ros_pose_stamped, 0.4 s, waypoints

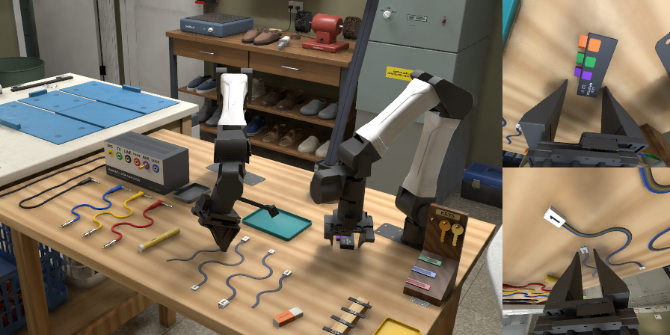R 412 -26 16, 31 -16 -94, 45 89 -1, 25. L 199 183 13, 1 1 -100, -55 84 0, 62. Camera 1264 759 727, -71 -58 -40, -64 76 2
right_pose: {position: {x: 0.4123, y: -0.0257, z: 0.0158}, orientation: {x: 0.227, y: 0.957, z: -0.044, w: 0.174}}
right_gripper: {position: 0.0250}
left_pose: {position: {x: 0.1990, y: 0.1833, z: 0.0126}, orientation: {x: -0.284, y: 0.959, z: 0.004, w: 0.005}}
left_gripper: {position: 0.0620}

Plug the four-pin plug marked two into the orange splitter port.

right_pose: {position: {x: 0.4123, y: -0.0256, z: 0.0159}, orientation: {x: 0.227, y: 0.957, z: -0.044, w: 0.174}}
left_pose: {position: {x: 0.2077, y: 0.1844, z: 0.0202}, orientation: {x: -0.286, y: 0.953, z: -0.001, w: -0.101}}
